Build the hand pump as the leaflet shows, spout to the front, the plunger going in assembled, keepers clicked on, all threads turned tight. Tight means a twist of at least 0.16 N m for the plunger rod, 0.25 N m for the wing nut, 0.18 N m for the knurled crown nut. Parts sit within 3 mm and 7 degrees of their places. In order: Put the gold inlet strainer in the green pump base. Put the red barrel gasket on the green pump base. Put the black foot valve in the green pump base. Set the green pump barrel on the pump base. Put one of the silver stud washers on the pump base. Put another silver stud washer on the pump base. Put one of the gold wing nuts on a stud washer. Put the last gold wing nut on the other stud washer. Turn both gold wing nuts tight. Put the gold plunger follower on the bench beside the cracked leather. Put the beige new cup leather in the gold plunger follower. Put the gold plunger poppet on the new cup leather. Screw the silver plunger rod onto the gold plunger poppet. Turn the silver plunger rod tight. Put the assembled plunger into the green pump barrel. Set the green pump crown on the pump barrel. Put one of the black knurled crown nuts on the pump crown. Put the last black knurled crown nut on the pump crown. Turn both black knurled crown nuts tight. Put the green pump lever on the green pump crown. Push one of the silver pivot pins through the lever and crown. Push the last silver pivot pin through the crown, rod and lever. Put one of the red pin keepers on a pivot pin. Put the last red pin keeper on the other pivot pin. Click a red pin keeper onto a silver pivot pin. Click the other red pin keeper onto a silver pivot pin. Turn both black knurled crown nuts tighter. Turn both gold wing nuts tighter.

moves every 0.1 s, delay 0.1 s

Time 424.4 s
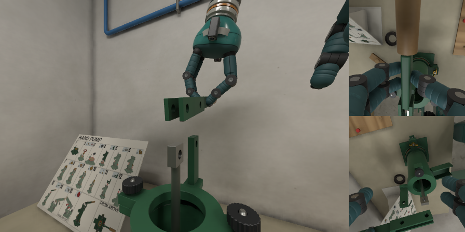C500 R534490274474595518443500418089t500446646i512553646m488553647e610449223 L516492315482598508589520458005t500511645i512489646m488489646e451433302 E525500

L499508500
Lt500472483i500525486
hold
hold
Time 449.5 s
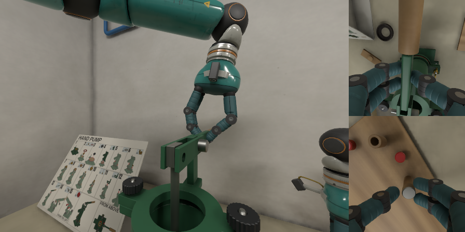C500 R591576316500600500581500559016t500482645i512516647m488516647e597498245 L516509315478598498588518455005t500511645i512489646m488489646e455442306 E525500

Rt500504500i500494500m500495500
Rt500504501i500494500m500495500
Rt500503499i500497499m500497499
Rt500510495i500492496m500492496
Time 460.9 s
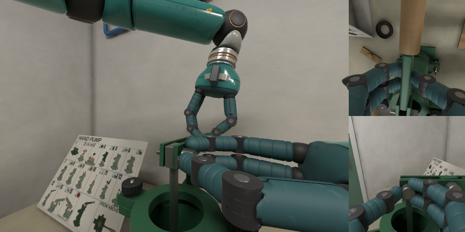C500 R506512281411498545545499589006t500487644i512510646m488510646e612523205 L516510315477597492588517456005t500511645i512489646m488489646e455444307 E525500

R501498498 L497503501496497501500
R501498499 L499504500495499502500
R501498500 L499505501495499502500
R500498500 L499505501496499502500
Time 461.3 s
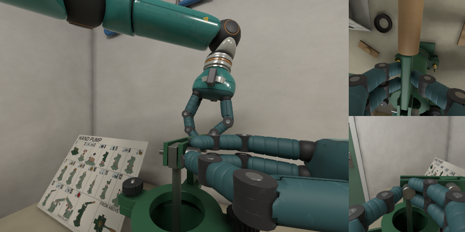C500 R506511280410498544544499590006t500487644i512510646m488511646e612523204 L515511315476596486589516458005t500511645i512489646m488489646e456446308 E525500

L500504500497500501500
hold
hold
L499502500501500500500
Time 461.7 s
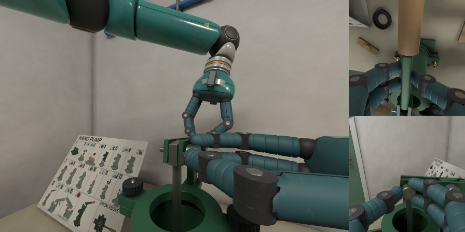C500 R506511280410498544544499590006t500487644i512510646m488511646e612523204 L515512315475595482589516458005t500511645i512489646m488489646e457448308 E525500

R500501500 L499500500503500500500
R500502500 L499499499504500499500
L499498499505500498500
R500501500 L500498499505500498500
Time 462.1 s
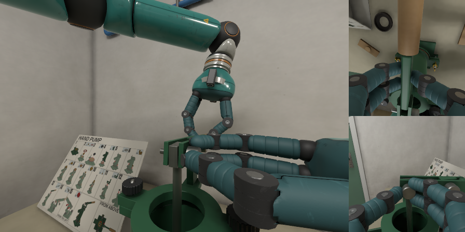C500 R506511280410498544544499590006t500487644i512510646m488511646e612523204 L515511315476596486590516459005t500511645i512489646m488489646e456447308 E525500

R499501500 L500499499503501498500m500524488
L500500499502501499500
hold
hold
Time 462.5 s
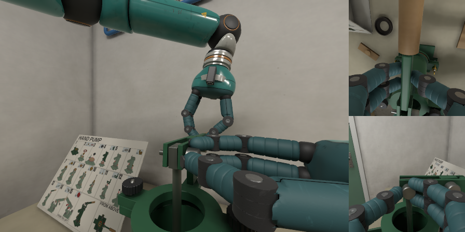C500 R506511280410498544544499590006t500487644i512510646m488511646e612524204 L515511315478597490590517459005t500511645i512489646m488489646e454445307 E525500

L500500500
hold
hold
hold
hold
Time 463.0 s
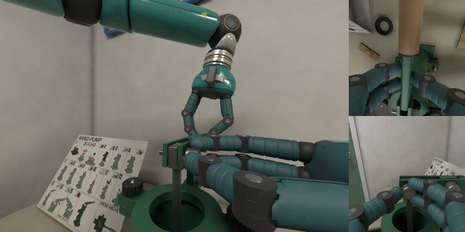C500 R506511280410498544544499590006t500487644i512510646m488511646e612524204 L515511315478597490590517459005t500511645i512489646m488489646e454445307 E525500

hold
hold
hold
hold
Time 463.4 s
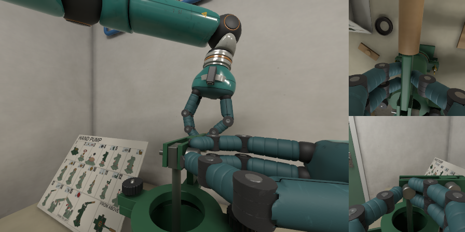C500 R506511280410498544544499590006t500487644i512510646m488511646e612524204 L515511315478597490590517459005t500511645i512489646m488489646e454445307 E525500

hold
hold
hold
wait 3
Rt500510496i500492497m500492497 L501501500t500484492i500515493m500514494
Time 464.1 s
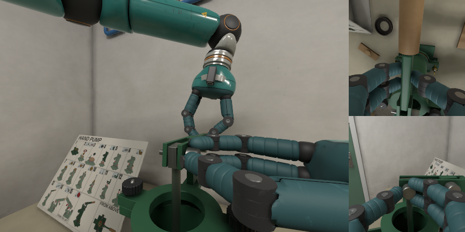C500 R506511280410498544544499590006t500487644i512510646m488511646e612524204 L515511315478597490590517459005t500511645i512489646m488489646e454445307 E525500

Rt500501500i500499500m500499500 L501500500500501499500t500498500i500502500m500502500
Rt500499500i500501500m500501500 L501500500t500501500i500499500m500499500
Rt500497500i500502500m500503500 Lt500502500i500497500m500497500
R501500499t500497499i500503499m500504499 Lt500503499i500497499m500497499
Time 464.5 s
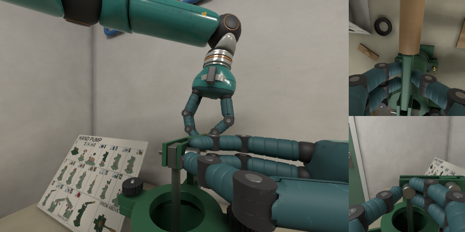C500 R506511280410498544544499590008t500486645i512512647m488512647e612524204 L515511315479597490589516458008t500513646i512488647m488487647e454445307 E525500

R502500499t500494500i500507500m500507500 Lt500507500i500493500m500493500
R502500499i500508499m500507500 Lt500509500i500491500m500492500
Rm500505501 L500500500i500493500
Ri500503500m500502500 Li500496500
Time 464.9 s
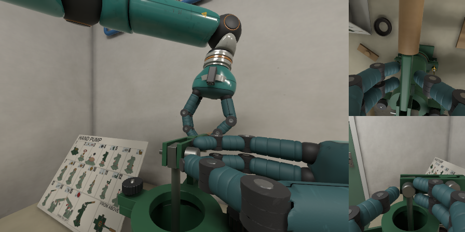C500 R507511280410498544544499590020t500481645i512518647m488518646e612524203 L516511315478597490589516458020t500519645i512482646m488482647e454445307 E525500

Rt500499501
R502500500 L500498500
R510500496i500499500 L500489500
R521499491500500499500 L500478500500498500500
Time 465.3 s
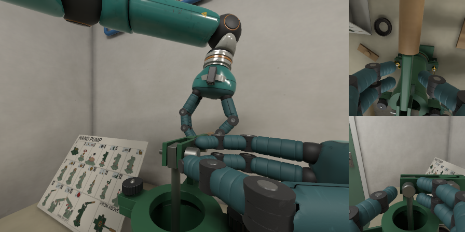C500 R507511280410498544544499590024t500479645i512521647m488520647e612524203 L516510315478597491589516458028t500523645i512478646m488478647e454445307 E525500

R535497488497500493500e518479473 L500471502503490500500
R547494488492500485500e530450474 L500469505506480500500
R552491490489499477500e531427481 L500478507507472500500
R552489493486500472500 L500489509508468499500
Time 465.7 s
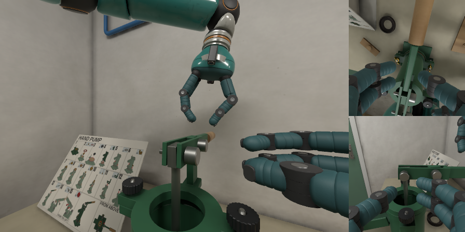C500 R524510275411516544544499590024t500479646i512520647m488520647e622506190 L516497317481598492596517479028t500523645i512478646m488478647e453438304 E525500

R551488496485500470500 L500495509508466498500e495489495
R549488497484500469500 L499496509507465498500
R547489497484500469500 L500497509507465498500
R547490497484500468500 L500497509506465498500
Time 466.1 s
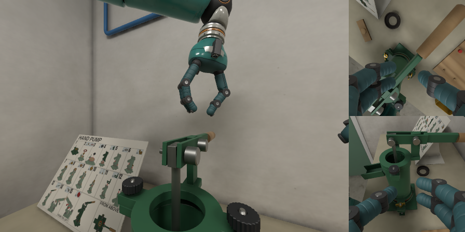C500 R547506272430563534544500590024t500479646i512520647m488520647e626478190 L516495321487599494594514532028t500523645i512478646m488478647e451434302 E525500

R547491497484500468500 L500498508505465498500
R546491497485500468500 L500497509505465498500
R544492497485499469500 L500497509505465497500e496491495
R541494498485499471500 L500497508505465497500
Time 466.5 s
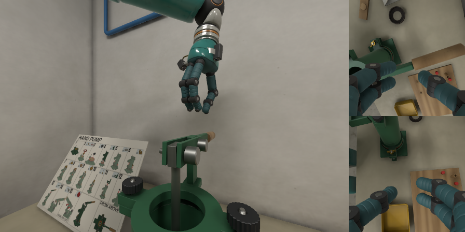C500 R567503271463591518544500590024t500479646i512520647m488520647e624469198 L516494324492600496569508572028t500523645i512478646m488478647e449432302 E525500

R532496499488500477500 L500497508504467497500
R523497499492500483500 L500497508503469497500
R512500499496499491500e496493508 L500498506502475497500
R503501500 L500499504501482498500
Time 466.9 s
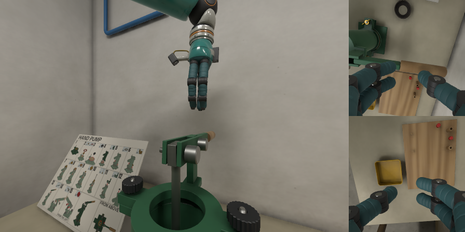C500 R583500269497600501544500590024t500479646i512520647m488520647e621463208 L516492328498600500525501597028t500523645i512478646m488478647e448429300 E525500

L500499502500490499500
hold
hold
hold
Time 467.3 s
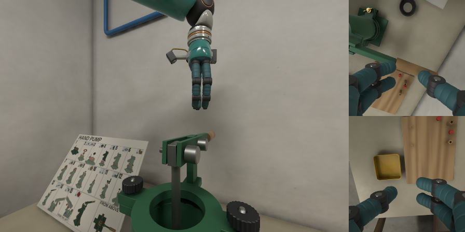C500 R584500269499600500544500590024t500479646i512520647m488520647e621462208 L516492329500600500507500600028t500523645i512478646m488478647e447428299 E525500

hold
R500500500 B500497500
B500493500
B500487500
B501482500
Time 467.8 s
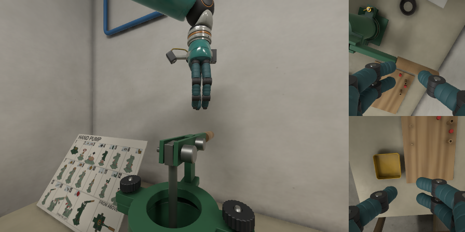C500 R584500269499600500544500590024t500479646i512520647m488520647e621462208 L516492329500600500508500600028t500523645i512478646m488478647e447428299 E525500

B501478500
B501474500
B500470500
B500468500
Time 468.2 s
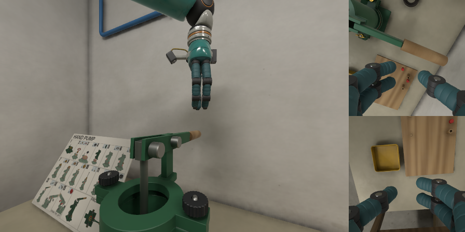C500 R584500269499600500544500590024t500479646i512520647m488520647e620462209 L516492329500600500508500600028t500523645i512478646m488478647e446428300 E525500

B501466500
B501465500
B501464500
B501464500
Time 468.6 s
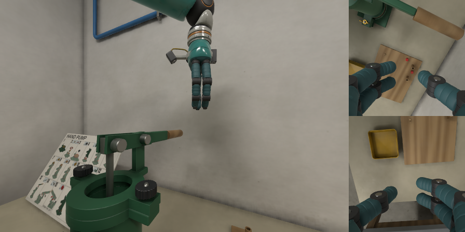C500 R584500269499600500544500590024t500479646i512520647m488520647e619462209 L516492329500600500508500600028t500523645i512478646m488478647e445428300 E525500

B501466500
B501468500
B500471500
B500474500
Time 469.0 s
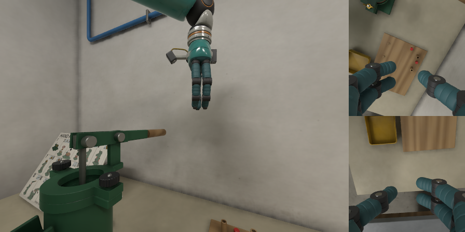C500 R584500269499600500544500590024t500479646i512520647m488520647e619462209 L516492329500600500508500600028t500523645i512478646m488478647e446428300 E525500

B501478500
B501482500
B500487500
B500493500
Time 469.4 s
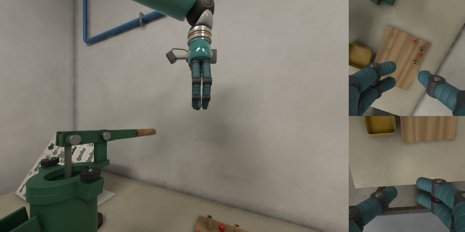C500 R584501269499600500544500590024t500479646i512520647m488520647e620462209 L516492329500600500508500600028t500523645i512478646m488478647e446428300 E525500

hold
hold
hold
hold
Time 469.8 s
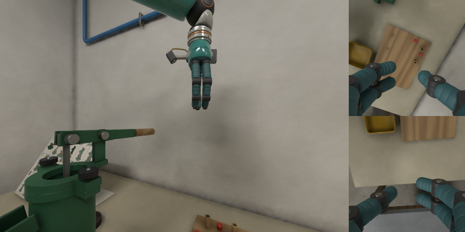C500 R584500269499600500544500590024t500479646i512520647m488520647e621462208 L516492329500600500508500600028t500523645i512478646m488478647e447428299 E525500

hold
L500510501500499500500
L500523503
L501537505500498500500
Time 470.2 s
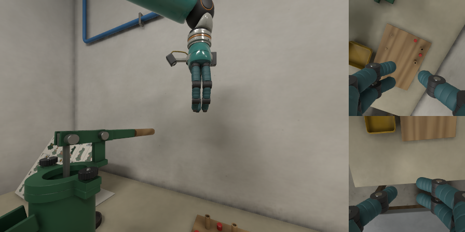C500 R584500269499600500544500590024t500479646i512520647m488520647e621462208 L516495330500600500507500600028t500523645i512478646m488478647e447429300 E525500

L501546507500497500500
L501553507500496500500
L501557507500496500500
L501558508500496499500
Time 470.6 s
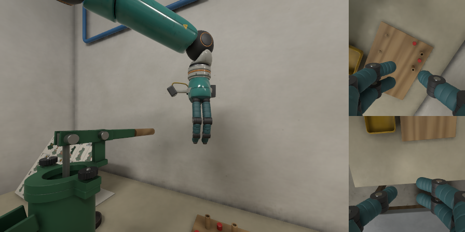C500 R584500269499600500544500590024t500479646i512520647m488520647e621462208 L516516332499600500502500600028t500523645i512478646m488478647e449436304 E525500

L501558508500496499500e511525510
L501557508501496500500
L501557508501496500500
L501558507500496500500
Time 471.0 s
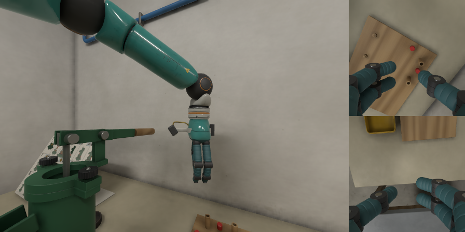C500 R584500269499600500544500590024t500479646i512520647m488520647e621462208 L517542336500600500496500600028t500523645i512478646m488478647e454448309 E525500

L501558507500496499500
L501553507501497499500
L500547505501498500500
L500535503500499500500
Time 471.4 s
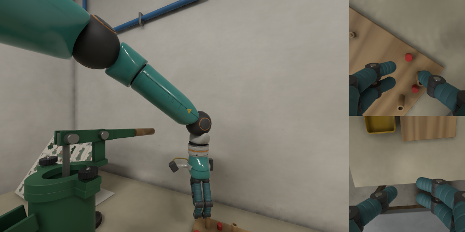C500 R584500269499600500544500590024t500479646i512520647m488520647e621462208 L517566339500600500491500600028t500523645i512478646m488478647e460464312 E525500

L500523501
L500511500
hold
hold
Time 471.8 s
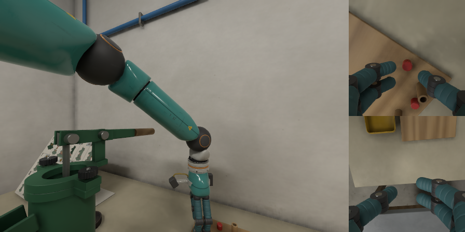C500 R584500269499600500544500590024t500479646i512520647m488520647e621462208 L517575340500600500490500600028t500523645i512478646m488478647e462473313 E525500

L499508501
L498515502
L499517501
L500514502
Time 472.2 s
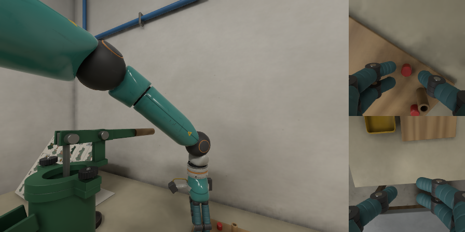C500 R584500269499600500544500590024t500479646i512520647m488520647e621462208 L517579340500600500490500600028t500523645i512478646m488478647e463476313 E525500

L500509500
hold
hold
Lt500497500i500503500m500504500
Lt500496500i500504500m500505500
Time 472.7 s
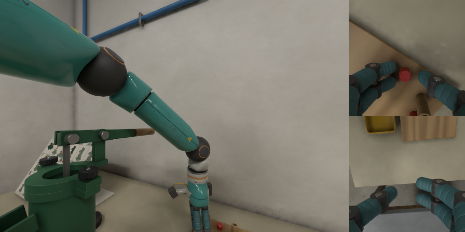C500 R584500269499600500544500590024t500479646i512520647m488520647e621462208 L517582340500600500490500600028t500523645i512478646m488478646e463479313 E525500

hold
Lt500496500i500504500m500505500
Lt500496500i500504500m500505500
Lt500496500m500505500
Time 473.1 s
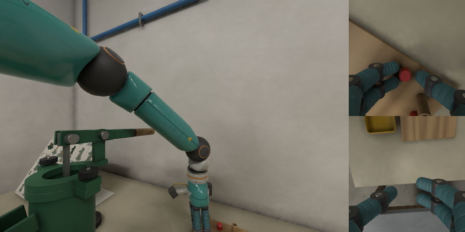C500 R584500269499600500544500590024t500479646i512520647m488520647e621462208 L517582340500600500490500600019t500519645i512483646m488483646e463479313 E525500

Lt500496500i500504500m500505500
Lt500496500i500504500m500505500
Lt500496500i500504500m500505500
Lt500496500i500504500m500505500
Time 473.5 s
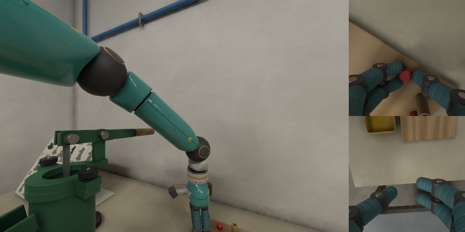C500 R584500269499600500544500590024t500479646i512520647m488520647e621462208 L517582340500600500490500600009t500515645i512487646m488489647e463479313 E525500

Lt500498500i500504500m500505500
Lt500499500i500501500m500501500
Lt500495498i500502499m500503498
Lt500491496i500505497m500505497
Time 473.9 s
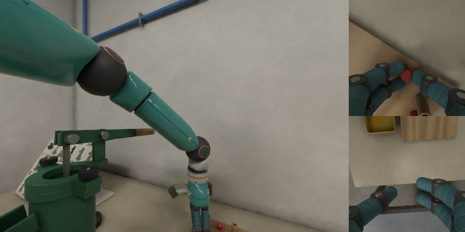C500 R584500269499600500544500590024t500479646i512520647m488520647e621462208 L517582340500600500490500600008t500514646i512489647m488491647e463479313 E525500

Lt500489495i500507497m500507497
hold
Li500507497m500507497
hold
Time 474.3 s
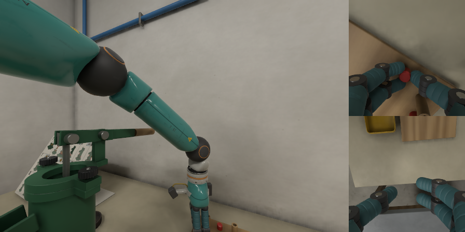C500 R584500269499600500544500590024t500479646i512520647m488520647e621462208 L517582340500600500490500600004t500512644i512489646m488492646e463479313 E525500

hold
L500489500500499500500
L499475500500497499500
L497459501498490495500
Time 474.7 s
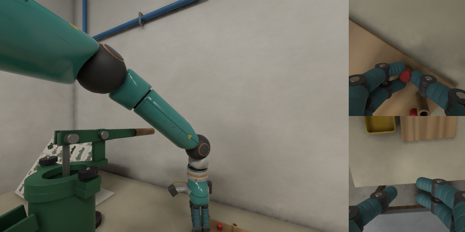C500 R584500269499600500544500590024t500479646i512520647m488520647e621462208 L517577340501600500488500599004t500512644i512489646m488492646e462474313 E525500

L493450500495482491500
L491443500492476488500
L490440499490472487500e457464499
L489439499487470487500
